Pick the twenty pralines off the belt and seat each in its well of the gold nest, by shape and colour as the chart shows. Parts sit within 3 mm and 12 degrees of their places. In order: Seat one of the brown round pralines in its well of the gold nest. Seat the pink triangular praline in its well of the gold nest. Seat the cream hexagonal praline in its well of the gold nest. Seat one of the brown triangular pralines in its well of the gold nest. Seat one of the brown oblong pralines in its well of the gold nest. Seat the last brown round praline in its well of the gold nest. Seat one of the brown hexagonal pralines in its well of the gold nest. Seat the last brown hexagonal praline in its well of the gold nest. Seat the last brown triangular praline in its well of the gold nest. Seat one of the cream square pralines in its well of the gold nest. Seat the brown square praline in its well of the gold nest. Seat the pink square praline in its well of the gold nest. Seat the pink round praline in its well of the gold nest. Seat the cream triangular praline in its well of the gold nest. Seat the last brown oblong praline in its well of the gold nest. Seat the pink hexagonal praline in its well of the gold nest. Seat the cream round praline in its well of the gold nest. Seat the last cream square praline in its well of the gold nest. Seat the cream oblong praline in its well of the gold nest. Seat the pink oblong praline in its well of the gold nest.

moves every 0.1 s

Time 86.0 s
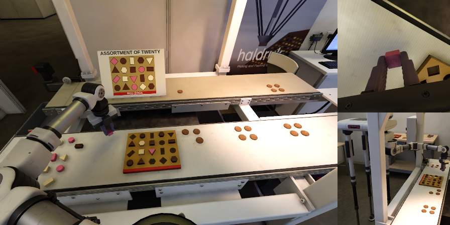C543 R430640368499600500570500571024e413585278 E496542

R550503502500496499500
R547504502500496499500
R542505502500496499500
R533507502499497500500
R523510501499498500500
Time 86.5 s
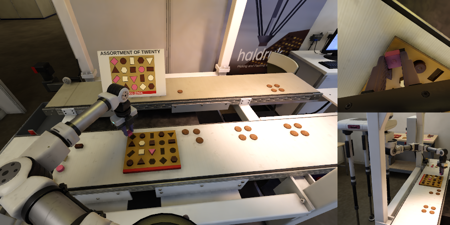C543 R452643369500600500566501576024e416587285 E496542

R514508500
R506504500
hold
hold
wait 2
R500504500
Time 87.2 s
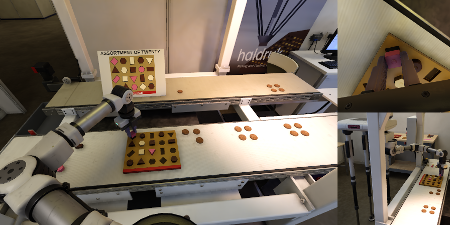C543 R454645369500600499565500576024e417588286 E496542

R499508500500501500500
R499511500
R500511500501500500515
R500508500501500500505
R500503500500500500500
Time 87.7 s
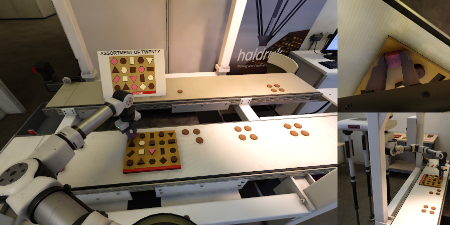C543 R454650369500600500566500575029e417590286 E496542

hold
hold
hold
R500498500
R500490500
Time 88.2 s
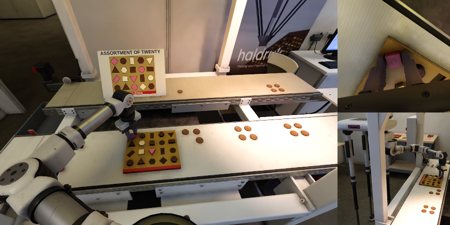C543 R454650369500600500566500575029e417590286 E496542

R499483500500500500507
R493484496
R485490491
R475494485
R466496480
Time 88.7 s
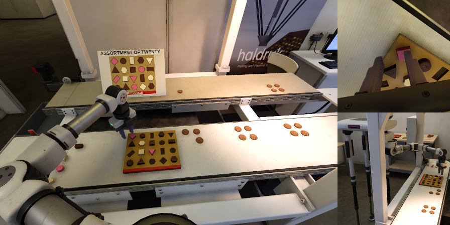C543 R450643366500600500566500575036e414586281 E496542

R460497476
R456497475
R454498474e490500464
R453498473e492502465
R454499473
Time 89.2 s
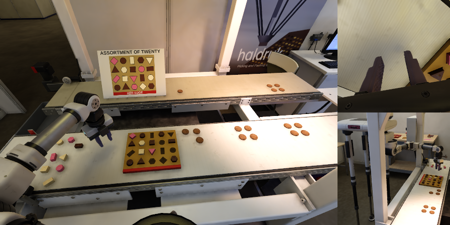C543 R425641352500600500566500575036e409586263 E496542

R454500473
R454502473500499500500
R454502473
R454503473
R455503473
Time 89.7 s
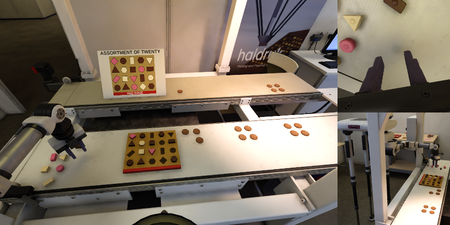C543 R401642338500600500565500576036e407585248 E496542

R459505476
R465506479
R474508485
R482509490
R492507495
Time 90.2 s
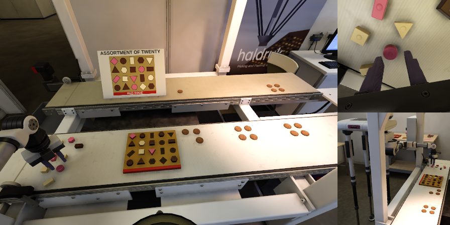C543 R384646329500600500565500576036e407586241 E496542

R497503498
hold
hold
R500505500
R501510500e501510500
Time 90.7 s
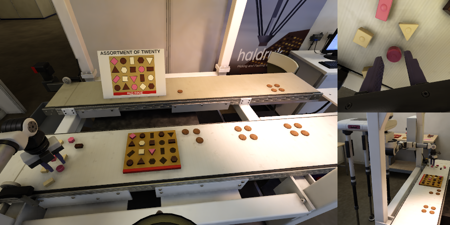C543 R383648328500600500565500576036e407587241 E496542

R501513500e501511500
R500511500
R500507500
hold
hold
R500500500500500500488
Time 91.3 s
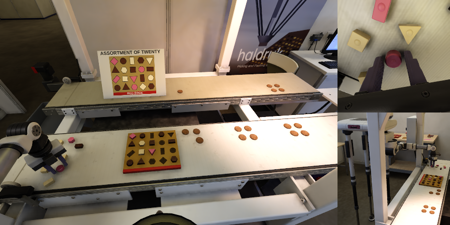C543 R384652328500600500565500576036e407590241 E496542

hold
hold
hold
hold
hold
R500498500
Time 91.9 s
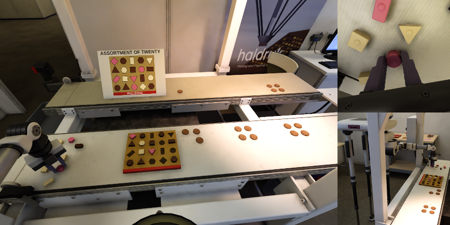C543 R384652328500600500565500576026e407590241 E496542

R500489500500500500497
R501480500
R508479502
R517485505
R529490510
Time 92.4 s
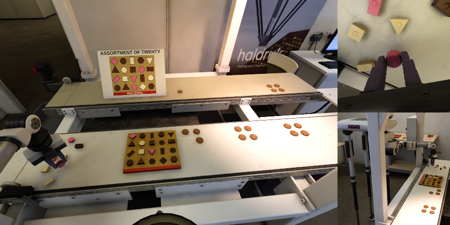C543 R388644330500600500565500576026e407586241 E496542

R540493513
R549494515
R553495516
R555496516
R555497516e500502519
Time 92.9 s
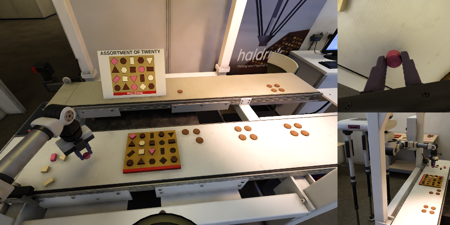C543 R412641337500600500565500576026e407585246 E496542

R555498517e501505523
R555498517
R556499517
R556501516
R555501517
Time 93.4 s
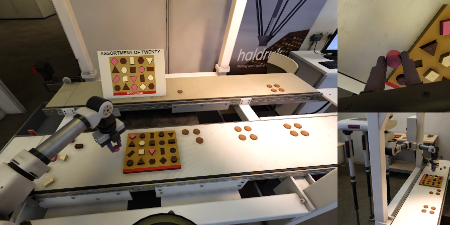C543 R441641345500600500565500576026e408586261 E496542

R555501517
R555502517
R555502517e515505543
R555503517
R554504516
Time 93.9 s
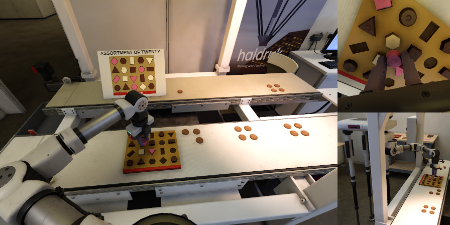C543 R474642354500600500565500576026e415587282 E496542

R549504514
R542505513
R531507510
R521508506
R510505503
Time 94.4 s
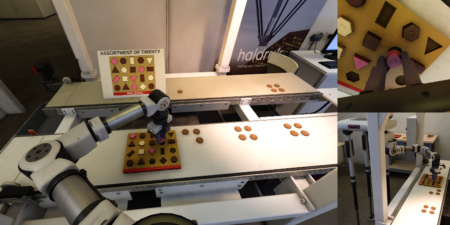C543 R491645359500600500565500576026e424588298 E496542

hold
R500500500
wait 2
R500504500
R500508499
R500511499
